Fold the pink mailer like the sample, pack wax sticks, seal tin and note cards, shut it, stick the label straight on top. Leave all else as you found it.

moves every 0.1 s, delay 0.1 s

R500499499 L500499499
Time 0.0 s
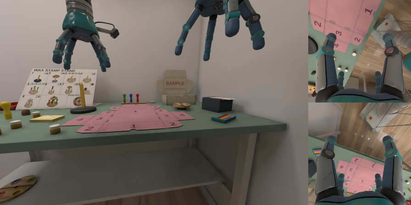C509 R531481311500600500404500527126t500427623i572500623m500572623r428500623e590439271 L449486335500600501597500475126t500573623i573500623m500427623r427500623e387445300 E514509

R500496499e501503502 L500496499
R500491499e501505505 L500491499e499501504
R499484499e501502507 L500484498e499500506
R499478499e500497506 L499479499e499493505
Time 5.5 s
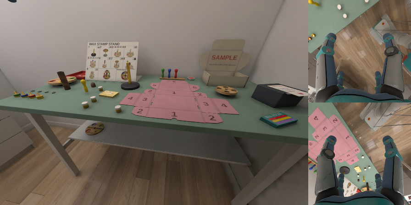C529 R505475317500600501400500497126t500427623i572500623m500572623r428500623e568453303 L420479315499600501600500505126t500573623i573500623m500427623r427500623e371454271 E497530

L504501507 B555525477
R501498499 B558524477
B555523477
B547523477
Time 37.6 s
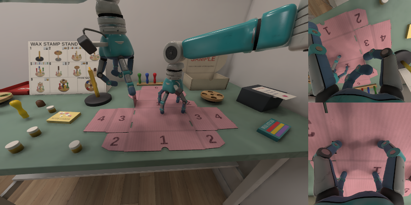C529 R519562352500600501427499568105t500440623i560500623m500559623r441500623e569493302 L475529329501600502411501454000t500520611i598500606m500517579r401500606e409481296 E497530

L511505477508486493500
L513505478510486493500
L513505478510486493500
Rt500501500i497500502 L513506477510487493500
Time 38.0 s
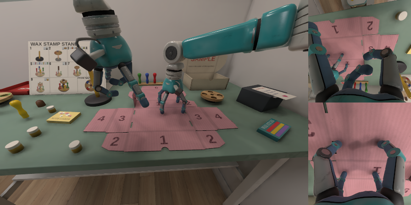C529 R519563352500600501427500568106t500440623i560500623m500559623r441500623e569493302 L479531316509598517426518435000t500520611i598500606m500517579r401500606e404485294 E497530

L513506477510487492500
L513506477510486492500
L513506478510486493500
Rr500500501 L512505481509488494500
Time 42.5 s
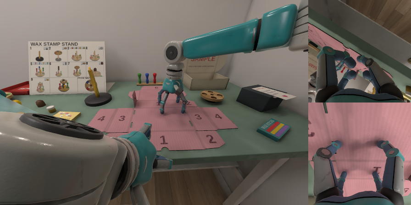C529 R519562352500600501427499568105t500440623i559500624m500559623r441500623e569493302 L494561293521575562475566429006t500500623i519500591m500480591r481500591e415516286 E497530

hold
hold
hold
L500500502
Ri499500500 L500502502e501497502
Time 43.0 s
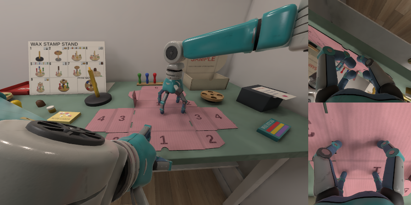C529 R519562352500600501427499568105t500440623i559500624m500559623r441500623e569493302 L494562293521575562475566429006t500500623i519500591m500480591r481500591e414517286 E497530

L500505502e501499501
L500506502
L500505502
Ri499500501 L500505502
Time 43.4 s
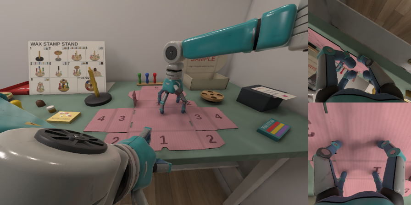C529 R519562351500600501427500568105t500440623i559500623m500559623r441500623e569493302 L494564293521576562475566429006t500500623i519500591m500480591r481500591e415516286 E497530

Rr498500501 L501506502
L500499502
Lt500505503
hold
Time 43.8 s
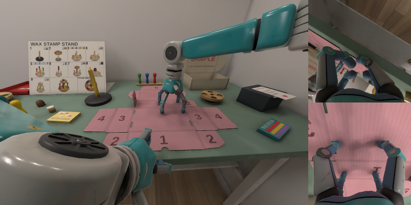C529 R519563352500600501427500568105t500440623i559500623m500559623r440500623e569493302 L494564293521575562475566429004t500497622i519500591m500480591r481500591e415517285 E497530

Lt500502501
hold
Lt500502501
Ri499500502 Lt500503501
L500502504
L500504505
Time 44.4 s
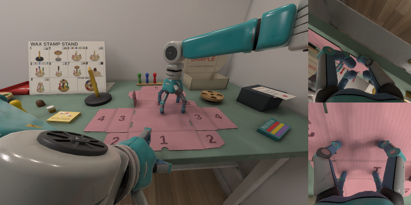C529 R519562351500600501427499568105t500440623i559500623m500559623r441500623e569493302 L494564293521575562475566429006t500499622i519500591m500480591r481500591e414517285 E497530

Rt500502500 L500503508
L500502511
Ri500500501 L500502512
L499502511500500501500t500505503
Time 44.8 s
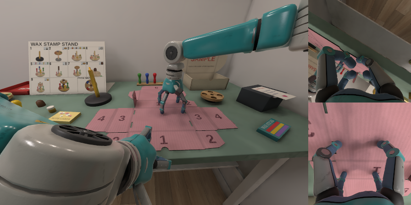C529 R519562352500600501427499568105t500441623i559500623m500559623r440500623e569493302 L494564295522575562475566429004t500498621i519500591m500480591r481500591e414517286 E497530

hold
L499503509t500505503
Rt500501501 Lt500505503
Lt500505504
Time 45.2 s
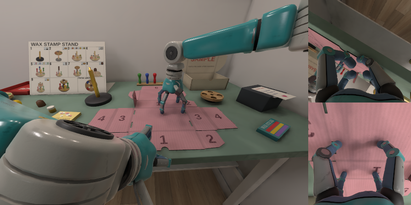C529 R519562352499600501427499568105t500441623i559500623m500559623r440500623e569493303 L494564296522576562474565429005t500499622i519500591m500480591r481500591e414516286 E497530

Ri501500501
Rr499500500 L499503510t500506504
L499503511
hold
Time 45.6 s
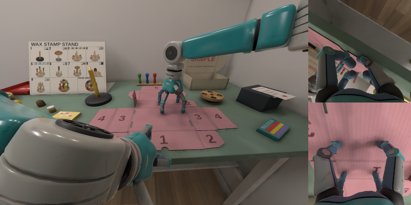C529 R519562352500600501427499568105t500441623i559500624m500559623r440500623e569493303 L494564296522576561474565429006t500499623i519500591m500480591r481500591e414516286 E497530

L499503511501499500500t500507503
Ri502500500 L499502511
R502519499 L499501511
L499501510
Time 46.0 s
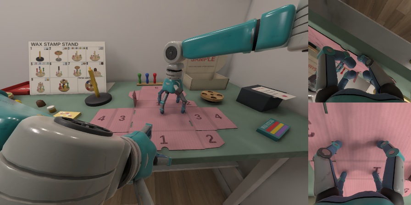C529 R519562352500600500427500568105t500441623i559500624m500559623r440500623e569493303 L494563297522575562475566429008t500501624i519500591m500480591r481500591e414516286 E497530

L498501510t500503502
Rr500500501 L498500511t500502501
L498498511t500501500
L498498511
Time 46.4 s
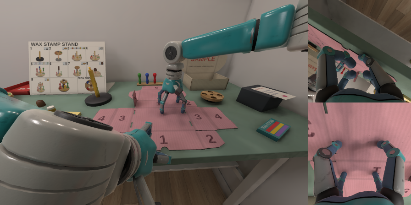C529 R519563352500600500427500568105t500441623i559500623m500559623r440500623e569493303 L494563297522576562475565429011t500504625i519500591m500480591r481500591e414515286 E497530

R502519498 L499497511t500498499
Rt500500499 L499496511t500495498
Ri503500500 L498495510t500492497
L498495510t500490496
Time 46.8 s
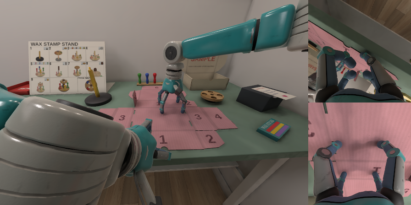C529 R519563352500600501427500569105t500441623i559500623m500559623r440500623e569493302 L494561298522576561475565428017t500510628i519500591m500480591r481500591e413514287 E497530

Rt500500501 L499494511t500489495
Rr501500502 L499493512t500488495
Ri503500501 L500492512t500486494
L501491511t500485493
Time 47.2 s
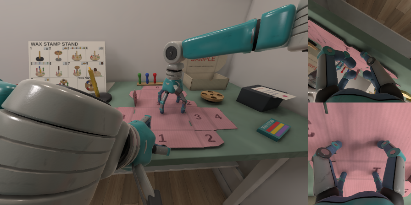C529 R519563352500600501428500569105t500441623i559500623m500559623r439500623e569493302 L494559299521576561475565428019t500512629i519500591m500480591r481500591e413513287 E497530

L501490512t500483492
L501490514t500482491
Rr502500501 L501489515t500480490
Rt500499500 L501489515t500479488
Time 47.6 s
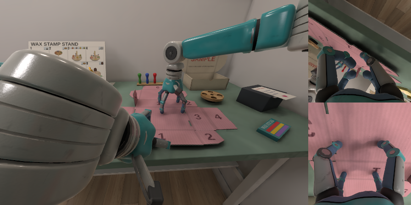C529 R519562352500600501428500569104t500441623i559500623m500559623r439500623e569493302 L494555302521576562475565429009t500502625i519500591m500480591r481500591e413511288 E497530

Rr503500501 L500491508t500499499
L499494505t500506503
Rt500498500 Lt500508505
Rr504500501
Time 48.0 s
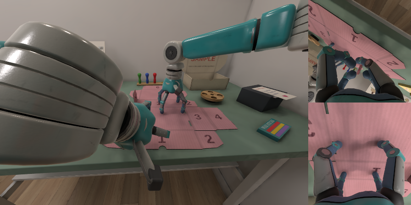C529 R519562352500600501428500569105t500441623i560500623m500559623r439500623e569493302 L494552304521575562475566429002t500495620i519500591m500480591r481500591e412509289 E497530

hold
L500500498
Rr505500502 L501501489
L502503480499500500500
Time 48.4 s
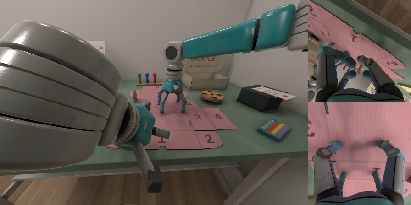C530 R519563352500600500428500569105t500441623i560500623m500559623r439500623e569493302 L493552303521575562475566429006t500500623i519500591m500480591r481500591e412509289 E497530

L502503477
Rt500497500r506500502 L501502480
L501501489
hold
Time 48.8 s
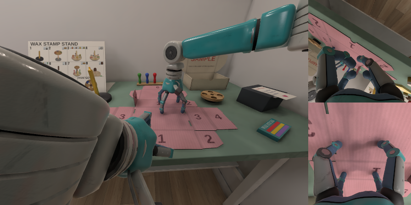C530 R519562352500600501428500569105t500441623i560500623m500559623r439500623e569493302 L494553293521576562475566429006t500500623i519500591m500480591r481500591e415513287 E497530

Ri503500500r507500502
hold
L500501503499501500500
Rt500496500 L498506504499502500500
Rr508500502 L496511505500502500500e491498499
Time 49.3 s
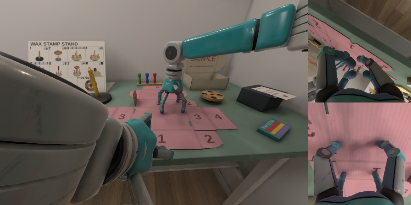C530 R519563352500600501428500569105t500441623i560500623m500559623r439500623e569493302 L494554293522576561475565429006t500500623i519500591m500480591r481500591e415514287 E497530

L495516505500502500500
Rr508500502 L497517505
L499513503
Rr509500502 L500508502
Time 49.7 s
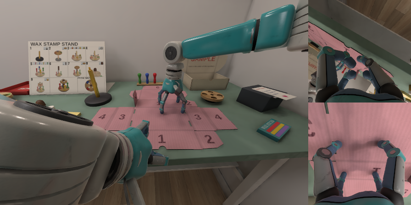C530 R519563352500600500428500569105t500441623i560500623m500559623r439500623e569493302 L492560295523576561473565429006t500500623i519500591m500480591r481500591e412514286 E497530

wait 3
Rr510500502
Rt500496500i502500501m500500501
L500499501
hold
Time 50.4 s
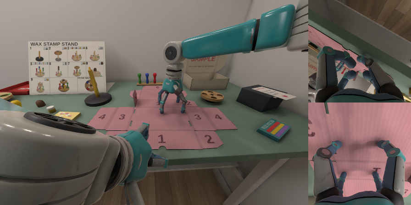C530 R519563352500600501428500569105t500441623i560500623m500559623r439500623e569493302 L492562295523576561473565429006t500500623i519500591m500480591r481500591e411515285 E497530

hold
Rr511500503
L501501501
L501504501
Ri502500500m500501500r509500502 L500506501
Rt500503500i495500501m500495500r508500501 L500506502
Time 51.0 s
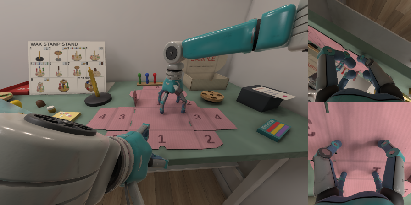C530 R519563352500600501427499569107t500439623i560500623m500560624r440500623e569493302 L492562295523576561473565429006t500500623i519500591m500480591r481500591e411516285 E497530

Rt500508501i489500501m500489501r512500501 L500505502
Rt500512501i484500501m500484501r517500501 L500505502
Rt500511501i486500501m500487501r515500501 L500506501
Rt500508501i489500501m500491501r511500501 L500499502t500503502
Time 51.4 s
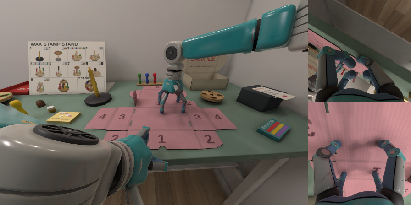C530 R519563352500600501427499569105t500439623i560500623m500558623r440500623e569493302 L492564295524576561473565429005t500498622i519500591m500480591r481500591e411517284 E497530

Lt500505503
Lt500505503
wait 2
Lt500504502
Rt500506501i494500502m500496501r506500502 L500501502
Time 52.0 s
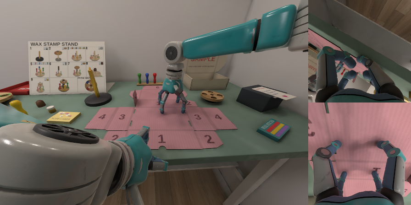C529 R519563352500600501427499568104t500440623i559500623m500557623r441500623e569493302 L492564295524576561473565429005t500499623i519500591m500480591r481500591e411517284 E497530

Rt500505500i496500501m500497500r505500501 L500503503
Rt500504501i497500501m500498500r504500501 L500505505t500505502
Rt500503501m500499500r503500501 L500505508
Ri498500501 L500504510t500507503
Rm500500501r502500501 L500503512t500509504
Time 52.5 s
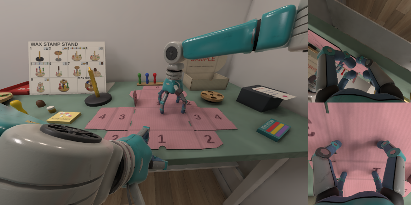C529 R519563352500600501427499568104t500440623i559500623m500557623r441500622e569493302 L492565296524576561473565429003t500496621i519500591m500480591r481500591e411517284 E497530

Rt500502501i499500501 L499503511500500500500
L499503509
Rm500501500r501500501
Lt500507504
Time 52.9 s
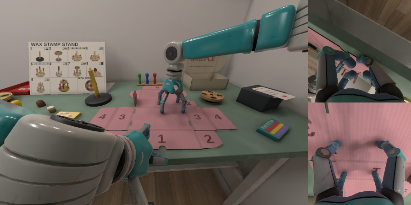C529 R519563352500600501427499568104t500440623i559500623m500557623r441500622e569493302 L493564298524576560473565429005t500498621i519500591m500480591r481500591e410516285 E497530

Lt500507504
hold
L499505509501499501500t500508505
L499505510
L499504511t500509505
L499503511t500510506
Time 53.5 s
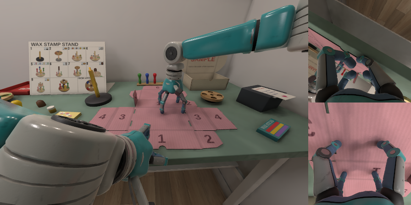C529 R519563352500600501427499568104t500440623i559500623m500557623r441500623e569493303 L493564298524576561472565429005t500498622i519500591m500480591r481500591e411516285 E497530

L499502511t500510506
R501520497 L499502510t500510505
L498502510
L498502511t500509504
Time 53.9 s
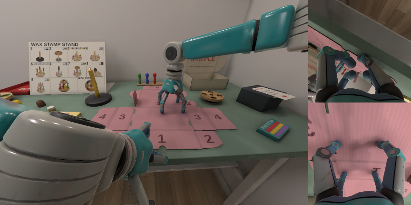C529 R519563352500600501427499568104t500440623i559500623m500557623r441500623e569493303 L493563298524576561472565430008t500501624i519500591m500480591r481500591e411516285 E497530

L498501510501499501500t500507503
L498500510
L498499511
L497499511t500503501
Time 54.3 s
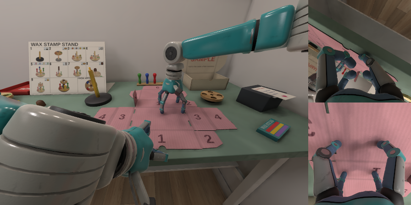C529 R519563352500600501427499568104t500440623i559500623m500557623r441500623e568493302 L493562299524575561472566430012t500505626i519500591m500480591r481500591e411515286 E497530

L497498510
L497497510
L498496511
L498495511t500495498
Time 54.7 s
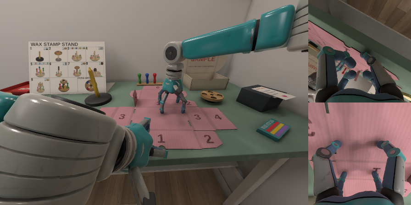C529 R519563352500600501427499569104t500440623i559500623m500557623r441500623e569493302 L493561300524576561472565430018t500512628i519500591m500480591r481500591e410514286 E497530

L498493511t500492497
L499492510t500489496
L499492511t500487495
L500491512t500485494
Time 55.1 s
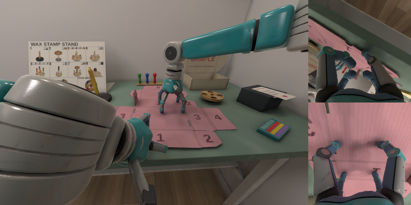C529 R519563352500600501428499569104t500440623i558500623m500558623r440500622e568493302 L493558301523576561472565429022t500515630i519500591m500480591r481500591e410513287 E497530

L500490514t500482493
L500489515t500480491
L501488515t500478490
L501489516t500476489
